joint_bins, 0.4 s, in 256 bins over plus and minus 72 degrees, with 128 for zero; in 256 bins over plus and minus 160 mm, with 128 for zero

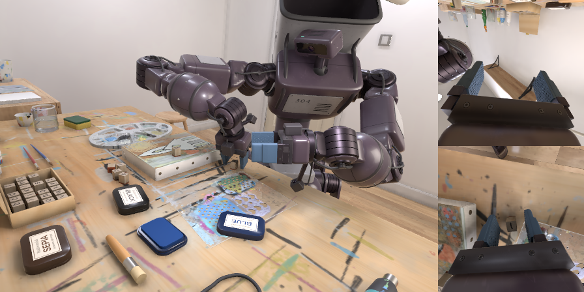R joints 79 98 -40 129 107 -83 79, 559 -292 29, -31 16 -94, 43 90 1, 48. L joints 103 10 -25 72 90 -54 -56, 776 -260 164, -7 -99 -10, 99 -8 10, 94. Torso joints 29. Camera 1346 -337 382, -93 -1 -37, -3 100 6

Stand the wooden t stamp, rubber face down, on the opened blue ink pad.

128 128 128 128 128 128 128 22 128 128 128 128 128 128 128 255 128
